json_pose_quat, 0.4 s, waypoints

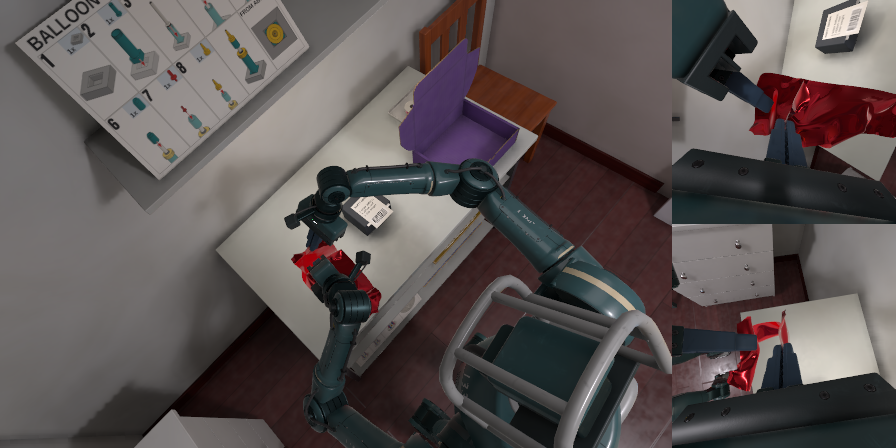R 568 38 353, 15 46 -88, 99 -1 17, 2. L 522 63 343, 78 -15 -61, -61 5 -79, 2. Base. Camera 128 152 1247, 43 -19 -88, -70 -68 -20
{"right": {"position": [0.568, 0.038, 0.353], "rotation": [0.107, -0.673, -0.697, -0.224], "gripper": 0.002}, "left": {"position": [0.522, 0.063, 0.343], "rotation": [0.271, -0.594, 0.672, -0.350], "gripper": 0.002}, "base": [0.000, 0.000, 0.000]}

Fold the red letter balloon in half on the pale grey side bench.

{"right": {"position": [0.565, 0.033, 0.355], "rotation": [0.098, -0.670, -0.698, -0.232], "gripper": 0.000}, "left": {"position": [0.497, 0.073, 0.347], "rotation": [0.203, -0.493, 0.772, -0.345], "gripper": 0.000}}
